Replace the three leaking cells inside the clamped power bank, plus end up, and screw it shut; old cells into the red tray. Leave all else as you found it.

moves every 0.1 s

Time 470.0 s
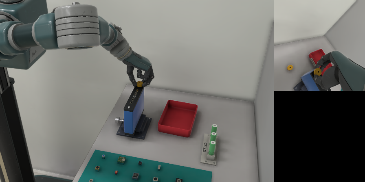C532 R504655504499600499596501529016t515532624i524563625m505563625r490542557l478541551e467569424

R499495501501472499500
R499495502501486499500
Rt501520493i498489497m500489496r500501500
hold
R499496502500500500500
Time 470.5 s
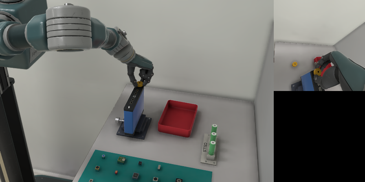C532 R504655504500600500585500553016t515532624i524563625m505563625r490543556l478542551e464568420

R499496502t501519493i498490497
Rt501517494i499491497m501490495
Rt501511497i499495499m500494498
R499498502t500502500i500499500m500499500
R499499502500505500500t500499500i500501500m499501500
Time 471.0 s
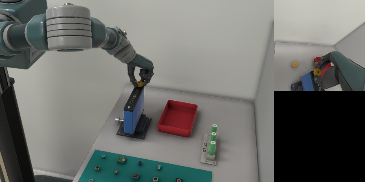C532 R504655505500600500585500553018t514531624i524563626m505563626r490543556l478542551e464568420

R499500501500516500500i500502500m500501500
R499500501500529501500t501499499i500502499m500502499e510504515
R499501501499541501500t501498500i500503500m500502500
R500501502499548501500t501494500i500507500m500505500r500499502l500499502e519502538
R500501502499551500500i500505500r500497504l500499503
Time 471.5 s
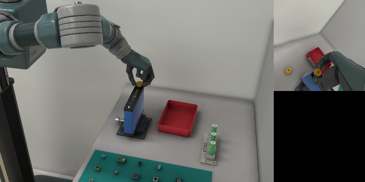C532 R505654505500600501600500498025t515527624i524568625m505567626r490543556l478542551e470570431

R500501501499551500500r500498506l501498506e518507543
R499501500499551501500m501502499r500499504l501499503
R499501500499551501500e512510538
R499501500499552501500r500500502l500500502
R500500501499551500500e511531524
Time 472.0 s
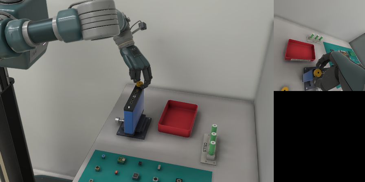C532 R505654505500600501557500418032t515524624i524571625m506571625r490540562l479540556e478575451

R500501500499551501500r500500502e510540515
R499501499500545501500r500500502l500500502
R499501500500529500500r500500502
R499500500499516500500r500500502
R497501503499509501500l501499501e499485513
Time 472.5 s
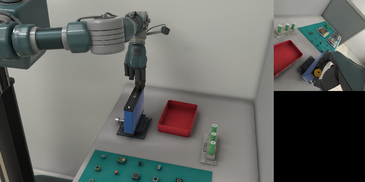C532 R505655505500600500494500400032t515524624i524571625m506571625r490540565l478540559e481588457

R498501502500509501500e491446526
R500499499500511499500e489446526
R501497498500510499500e492472514
hold
hold
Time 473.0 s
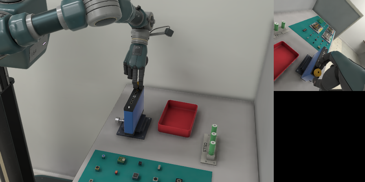C532 R505654505500600500479500402032t515524624i524570625m506571625r490540566l479539560e477570466

hold
hold
hold
Rt500502500i500499500m500498500
Rt500504500i500493500m500492500
Ri500491500m500494500
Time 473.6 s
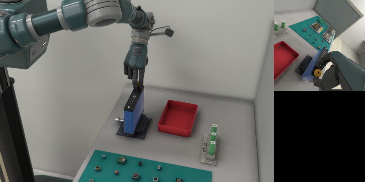C532 R505654504500600500479500402029t515525624i524569625m506568625r490540566l479539560e477570465

Rt500504500i500496500m500496500
Rt500503500i500496500m500496500
Rt500503500
Rt500501500m500501500
Rt500507498i499498499m500497498r500500499l500500499
Rt501516495i499495498m500493497r500500497l500500497
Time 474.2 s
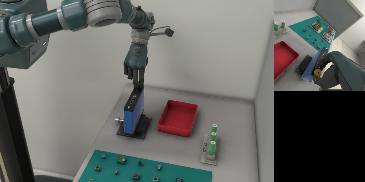C532 R505654504500600500479500402019t515529624i524561625m506564625r490540566l479539559e477570465

Rt501518494i498493497m499491496
R499500501500498500500t501513496i499495498m499493497r500500497l501500497
R498500501500487500500t501513496i499494498m499492497r500500497l501501497e503509491
R498500501500475500500r500500497e505518480
R498501501500462500500t500514496i499493498r500500497l500500498e506527471
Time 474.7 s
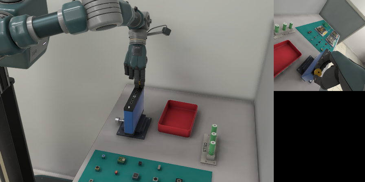C532 R505655505500600500498500400016t517531624i524561624m505563624r490540561l479540555e478574462

R498500501500453499500t499516495i499492498m500491497r500500497l500500498e503523466
R498500501501450499500t499519494i499491498m500490497l500500498
R498500501500449499500t499520493i499491497m500490496r500501498l500501498
R498500501500449499500e492495465
R498499500500449500500r499501498l500501499
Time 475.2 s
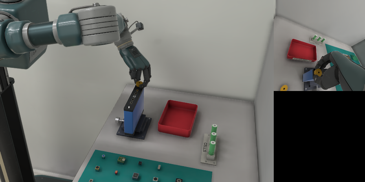C532 R505655505500600500577500436016t515531624i524560625m506563625r491541558l479540552e477577445

R498499500500449500500
R498498500500449499500e482494457
R498498500500449500500r500502499l500501499
R498498500500450500500e478496459
R499498499501457500500t500519494
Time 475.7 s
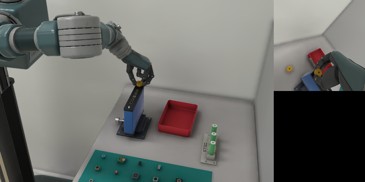C532 R504654505500600499597501525016t515532624i524560624m506563625r490543556l478542551e468575423

R499498500501467499500
R499498501501482499500
hold
Rt500511497i499496499m500492497
R500500501500500501500
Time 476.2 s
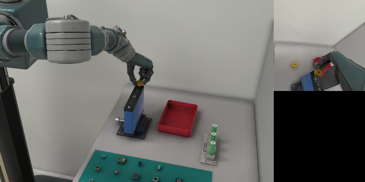C532 R504654505501600500585499553016t515531624i524560624m506563625r490543556l478542550e464574417

Rt500511497m500493497
Ri499496499
R499499501t500510497i499497499m500494498e499495500
R499492501t500509497
R499487504t500508498i499498499m500495498
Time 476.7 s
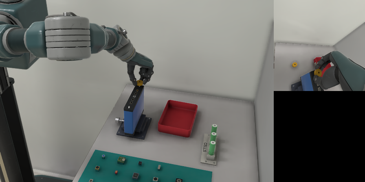C532 R504653505500600500585500553017t515531624i524561625m506563625r490543556l478542550e464572417

R499493516500502500500t500507498
R498504530500505500500
R498516541500507499500t500507498
R499524547500507499500i500498500e527519545
R498528549500507499500e526524551
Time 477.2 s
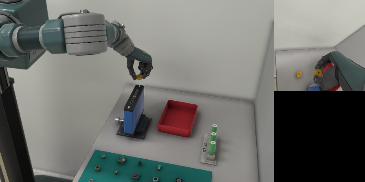C532 R504656521500600500589499546017t515530624i523561625m506563625r490543556l478542550e473576433

R498529547500507499500e521525550
R498532544500507499500e516528548
R498536538500506499500e512541540
R499541525501504499500
R500545511t500509498i500497499m500494498e499567504
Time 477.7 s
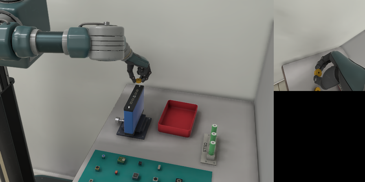C532 R504675542502600500593498536017t515530624i523561625m506563625r490543556l478542550e481595455

R499539502t500510498e494566492
R499529498i499496499m500493498e492549492
R500517499t500510497e494527496
R499511500t500507498i500498499m500495498e495519497
R499505501
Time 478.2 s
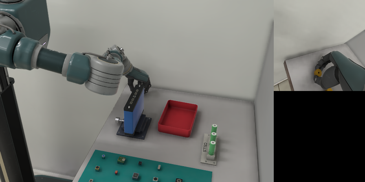C532 R504689542502600501593498535017t515530624i523561625m506563625r490543556l478542550e478618453

R499502500l500500501
hold
hold
R499500501t500505499i499499500m500496499
Rt500502500i500499500m500499500
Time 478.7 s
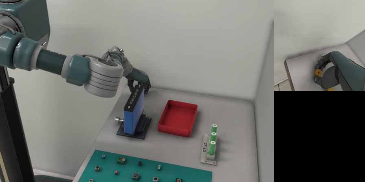C532 R504690542502600501593498535017t515530624i524561625m507563625r490543556l478542551e478618452

Rt500499500i500501500m500501500
Rt500499500i500501500m500501500
Rt500498500i500502500m500502500
R499499500t500497500i500503500m500502500
R499493500t500494500i500506500m500506500r500499501l500499501
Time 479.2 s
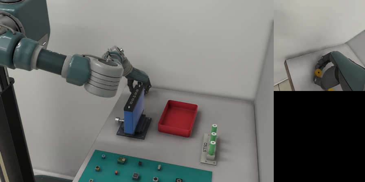C532 R504690542502600501593498536022t515528624i524563625m507566626r490543556l478542551e478618452

R500485500t500489500i500512501m500511500r500500503l500500503
R500474499500501500500t500490500i500512501m500511500r500499504l500499504
R499464496499502500500i500509500r500498507l501498506e504478494
R498459487499504500500l501498504e503474488
R497459477500507500500r500501503l501500502e500475480
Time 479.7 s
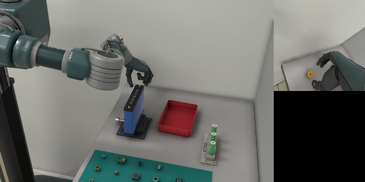C532 R503675539502600500595498532046t515517624i524577625m507578626r490540563l478540557e479610449

R497464467500511500500r500500502l501500502e497479473
R497469461500513500500r500500502e494483469
R497471458500514501500e492482469
R497471457500514501500
R496472458499514500500
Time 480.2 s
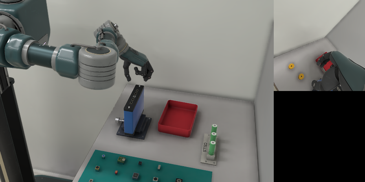C532 R502657518502600501600498510047t515516624i524577625m507578626r490541566l479540559e476599433

R496472458499514500500
R497471459499514500500
R497472458499514501500e483481470
R497477458499514501500
R497485461500513500500
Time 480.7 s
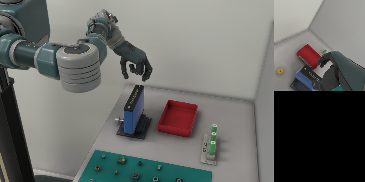C532 R501643495502600500599498484047t515516624i524577625m507578626r490541566l479540559e467591417

R497509474500509500500
R499532488499505500500
R500538498e501519499
R500530502
R499519502
